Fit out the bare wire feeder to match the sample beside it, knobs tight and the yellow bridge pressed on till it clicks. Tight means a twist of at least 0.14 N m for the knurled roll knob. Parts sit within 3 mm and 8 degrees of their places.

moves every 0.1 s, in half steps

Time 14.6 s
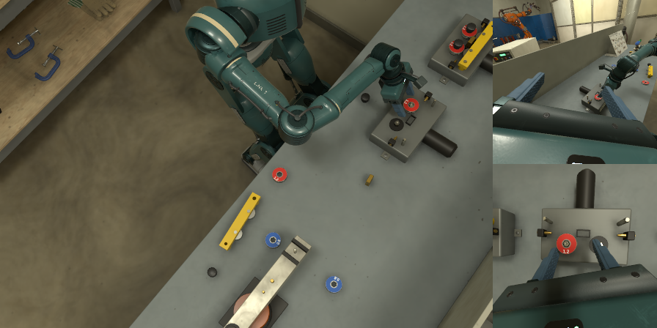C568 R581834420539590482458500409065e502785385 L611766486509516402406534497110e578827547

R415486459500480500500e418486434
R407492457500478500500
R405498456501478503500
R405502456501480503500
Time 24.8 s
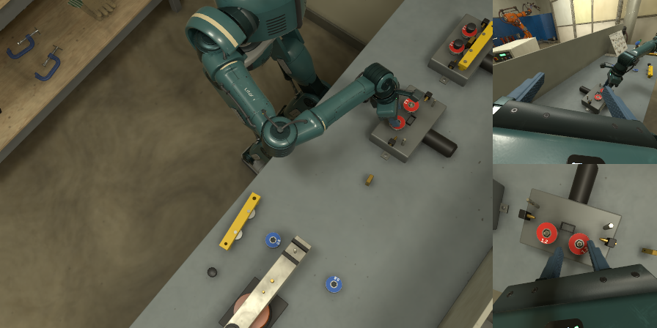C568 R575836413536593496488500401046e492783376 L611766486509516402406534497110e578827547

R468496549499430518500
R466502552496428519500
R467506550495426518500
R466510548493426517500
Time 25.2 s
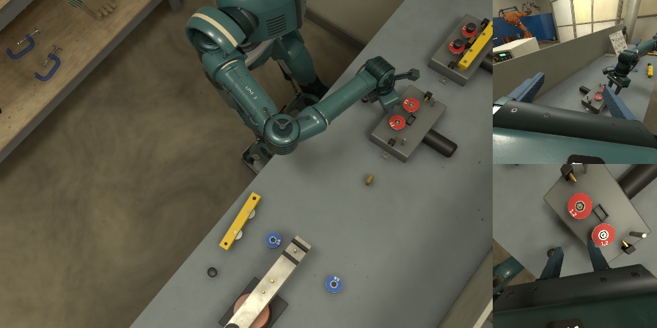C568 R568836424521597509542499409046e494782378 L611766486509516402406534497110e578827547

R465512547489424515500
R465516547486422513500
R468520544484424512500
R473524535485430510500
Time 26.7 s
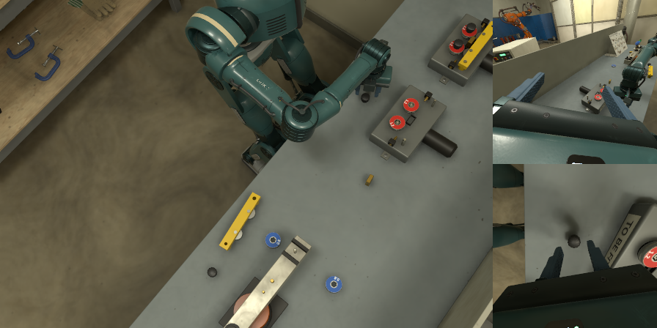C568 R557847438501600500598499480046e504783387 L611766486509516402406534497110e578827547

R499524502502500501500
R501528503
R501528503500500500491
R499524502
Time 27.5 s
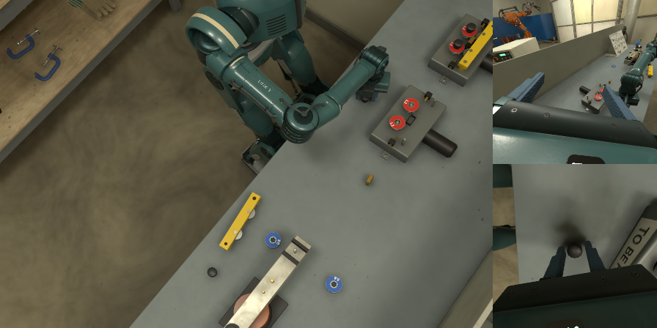C568 R557856439500600500598500480037e504788388 L611766486509516402406534497110e578827547

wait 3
R500500500500500500463
R500502500
hold
hold
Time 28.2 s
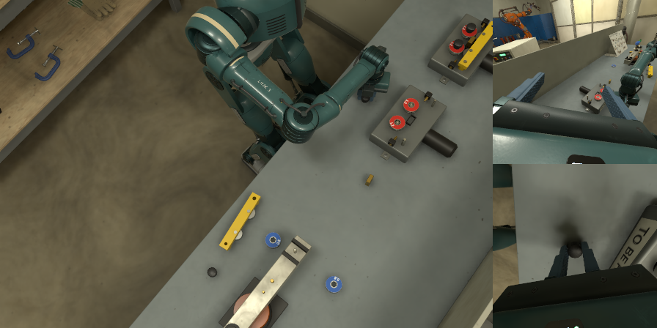C568 R557856439500600500598500480025e504788388 L611766486509516402406534497110e578827547

hold
R502484497500492500500
R504466493500480500500
R513452480500460500500
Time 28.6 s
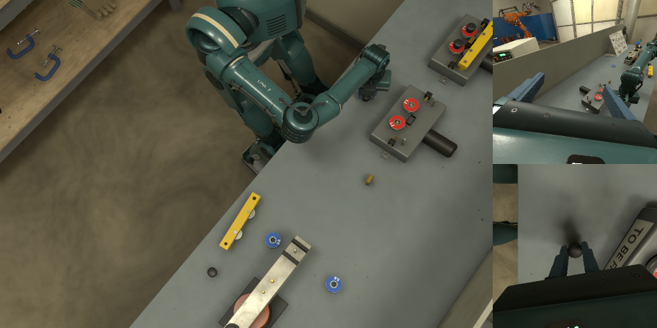C568 R558852438500600500599500487025e504786387 L611766486509516402406534497110e578827547

R523446467499442502500
R532442451500428500500
R536442444500420500500
R539446439500418500500
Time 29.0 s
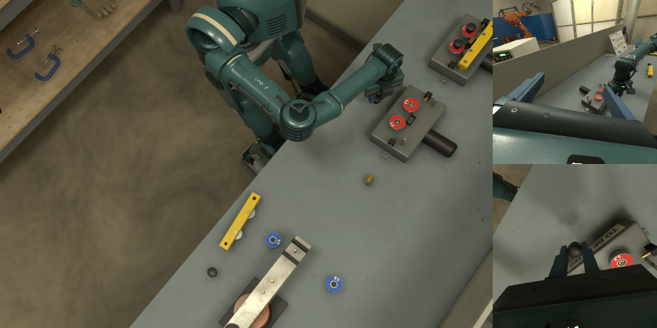C568 R564840428500600500592500538025e503779385 L611766486509516402406534497110e578827547

R541450438500418500500
R541454438500420500500
R539462442500426500500
R534480452500438500500
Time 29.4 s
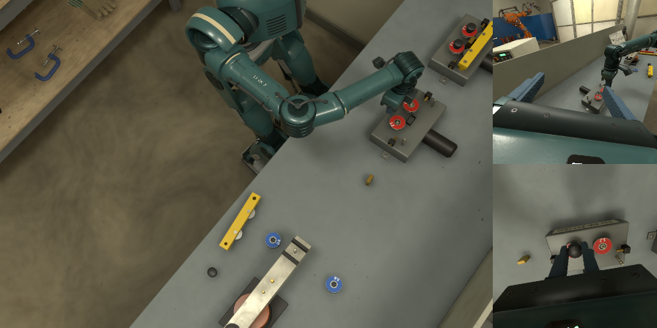C568 R572830416500600501560500580025e504774386 L611766486509516402406534497110e578827547

R525498464500452500500
R513516480498472499500
R504526493498488499500
R500520500
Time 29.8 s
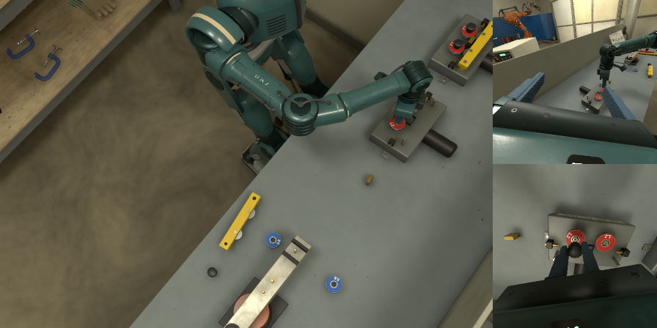C568 R576832410500600500533500594025e505776387 L611766486509516402406534497110e578827547

hold
hold
hold
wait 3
R500506500
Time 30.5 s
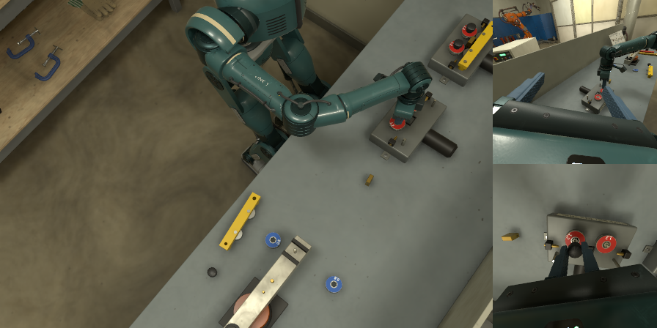C568 R576833410500600500533500594025e505776387 L611766486509516402406534497110e578827547

R500512500
R500514500
R500514500
R500514500
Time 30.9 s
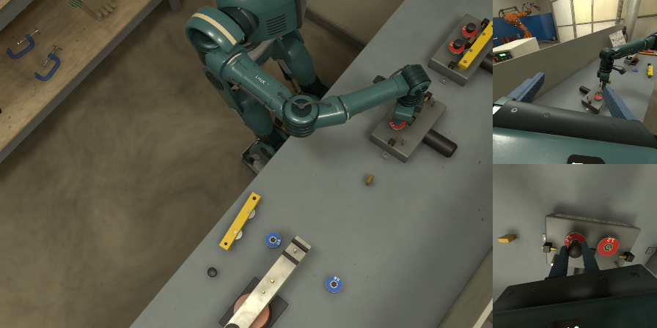C568 R576835410500600500533500594025e505777387 L611766486509516402406534497110e578827547

R500514500
R500512500
R500514500
R501510498
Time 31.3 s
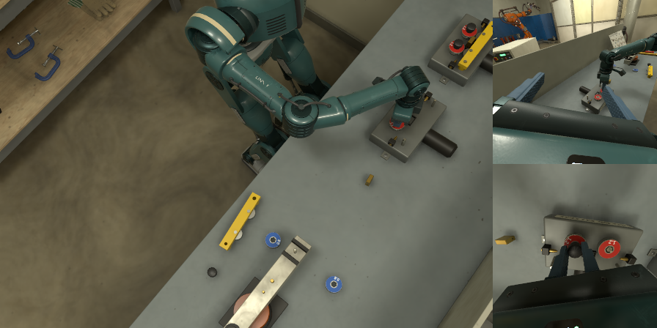C568 R576837410500600500533500594025e505778387 L610766486509516402406534497110e578827547

R501508498
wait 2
R501508498500510500500
R501506498500528500500
R501504498500564500500
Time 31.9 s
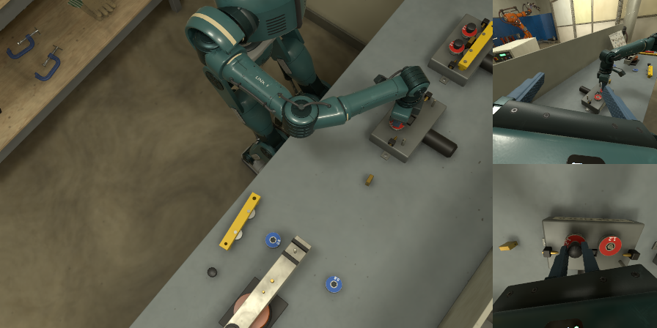C568 R576837410500600500548500588025e505779387 L610766486509516402406534497110e578827547

R501504498500596500500
R501504498500610500500
R501504498498612499500
R499504497498612499500
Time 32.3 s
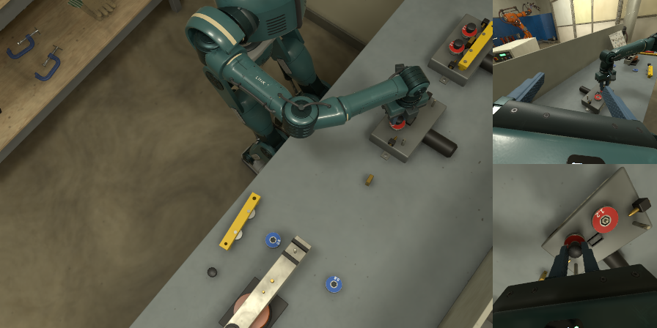C568 R576837410500600500597500525025e505779387 L610766486509516402406534497110e578827547

R499504497500614500500
R499504497500614500500
R497504496498614499500
R497504496497614501500e498492499
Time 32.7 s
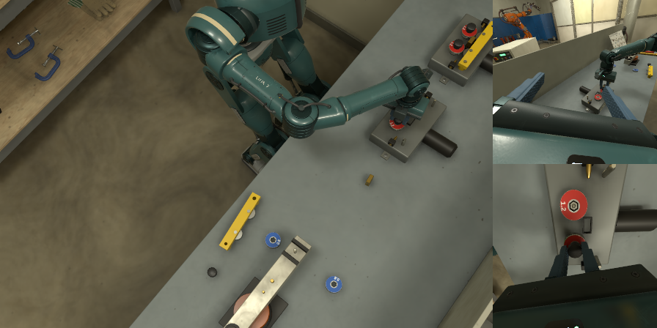C568 R576837410501600500582500443025e505779387 L611766486509516402406534497110e578827547

R497504496499612502500
R497504498499612502500
R495504497499614502500
R495504497499614502500
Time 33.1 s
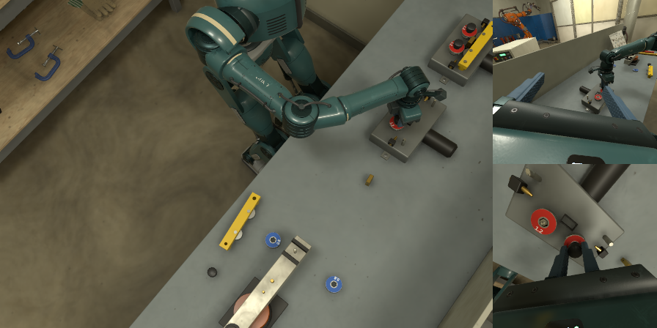C568 R577838410501600500511500401025e505778387 L611766486509516402406534497110e578827547

R494504499499612502500
R496504500499612502500
R496504500499612502500
R495504502499612502500
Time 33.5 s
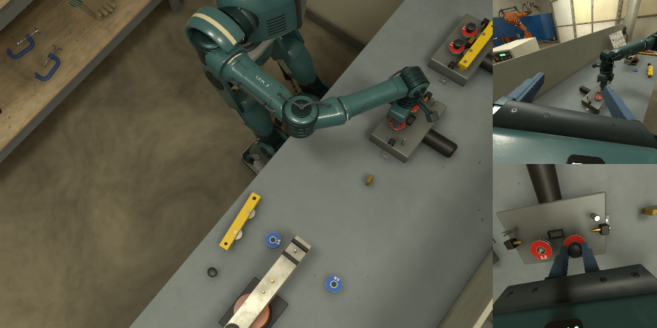C568 R576838410501600500433500426025e505778387 L611766486509516402406534497110e578827547

R495504502501614503500
R496504503501614503500
R496504503501612503500
R496504503501612503500
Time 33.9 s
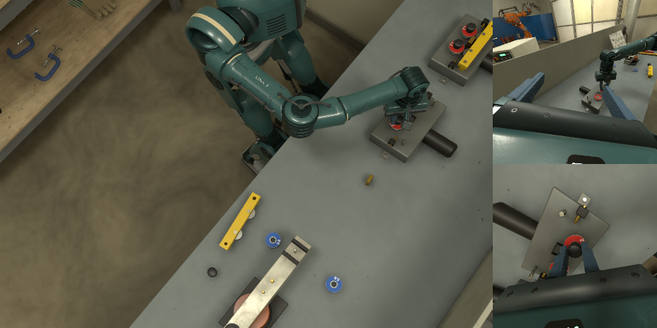C568 R576838409501600500400501503025e505778387 L610766486509516402406534497110e578827547

R498504503501612503500
R498504503501612503500
R498502503502606501500
R501498503502566501500
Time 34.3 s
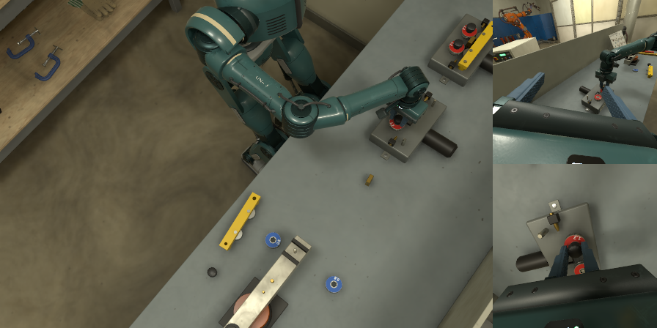C568 R576838410500600500431500573025e505778387 L611766486509516402406534497110e578827547

R501494503
R501494503502504501500
hold
hold
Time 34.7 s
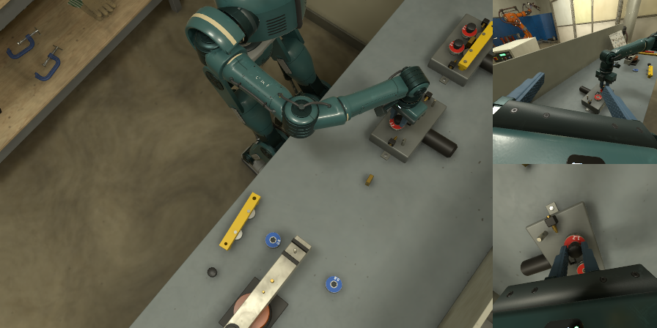C568 R576838410500600499434500575025e505778387 L611766486509516402406534497110e578827547

R501494503502488501510
R501496503502470501507
R501498503502438501500
R498504499502406501500
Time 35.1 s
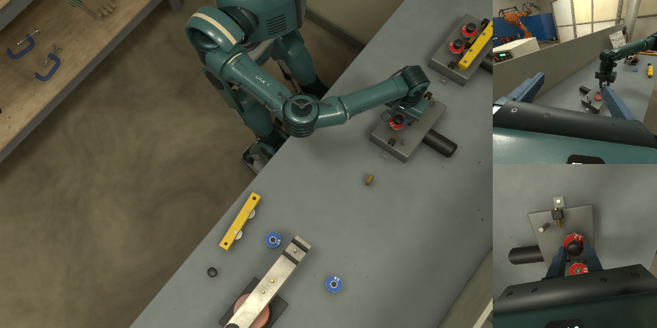C568 R576837410500600500417500556032e505778387 L611766486509516402406534497110e578827547

R498504499500392500500
R499502497500388500500
R500500500500388500500
R500500500500388500500
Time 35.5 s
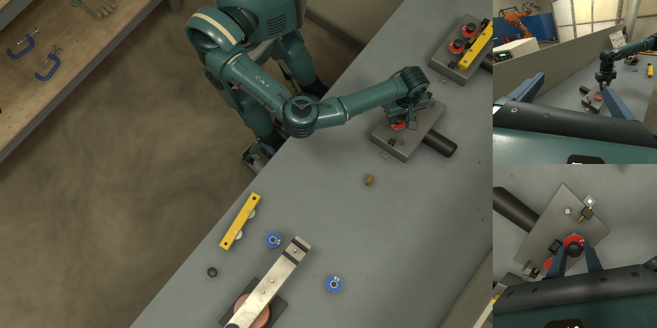C568 R576838410500600500406500465032e505778387 L611766486509516402406534497110e578827547

R500500500500388500500
R500500500500388500500
R500500500502388501500
R500500500502390501500
